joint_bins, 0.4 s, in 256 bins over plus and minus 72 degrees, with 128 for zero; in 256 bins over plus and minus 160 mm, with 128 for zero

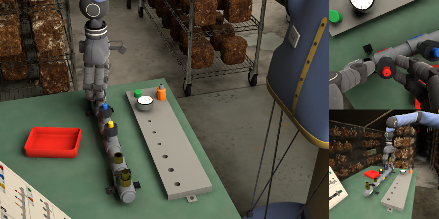R joints 120 32 -114 112 -73 20 102, 711 -126 85, 1 1 -100, 40 91 1, 33, tips 0 -28 176, 15 28 177, -15 28 178. Torso joints 572. Camera 832 1075 862, -21 -79 -58, -97 25 1

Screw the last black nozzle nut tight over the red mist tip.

132 126 122 128 133 130 56 60 128 127 128 128 128 128 128 129 128 127
